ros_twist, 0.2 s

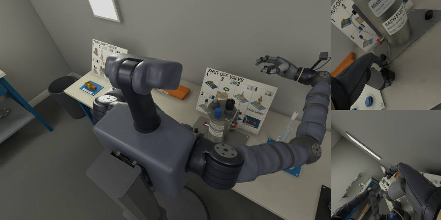R 586 -204 488, -55 83 1, 83 55 0, 42, tips 15 20 124, 23 77 125, 6 77 125, -10 40 66, -22 39 59. L 362 54 37, 1 0 -100, -98 19 -1, 33, tips 14 -22 125, 24 -68 125, 6 -72 126, -10 -42 57, -22 -41 51. Base. Camera -184 -274 1034, 51 43 -75, 53 -84 -12

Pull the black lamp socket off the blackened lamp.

right_twist: {linear: {x: 0.000, y: 0.000, z: 0.000}, angular: {x: 0.00, y: 0.00, z: 0.00}}
right_gripper: {position: 0.026}
right_thumb: {thumb_x: 0.001, thumb_y: 0.030, thumb_z: -0.011}
right_index: {index_x: -0.005, index_y: -0.017, index_z: -0.010}
right_middle: {middle_x: 0.000, middle_y: -0.018, middle_z: -0.006}
right_ring: {ring_x: 0.000, ring_y: 0.000, ring_z: -0.004}
right_little: {little_x: 0.000, little_y: 0.000, little_z: -0.002}
left_twist: {linear: {x: 0.000, y: 0.000, z: 0.000}, angular: {x: 0.00, y: 0.00, z: 0.00}}
left_gripper: {position: 0.049}
left_thumb: {thumb_x: 0.000, thumb_y: 0.080, thumb_z: -0.001}
left_index: {index_x: 0.005, index_y: -0.059, index_z: -0.001}
left_middle: {middle_x: 0.005, middle_y: -0.058, middle_z: 0.000}
left_ring: {ring_x: -0.004, ring_y: -0.002, ring_z: 0.015}
left_little: {little_x: -0.004, little_y: 0.002, little_z: 0.017}
cmd_vel: {linear: {x: 0.000, y: 0.000}, angular: {z: 0.00}}
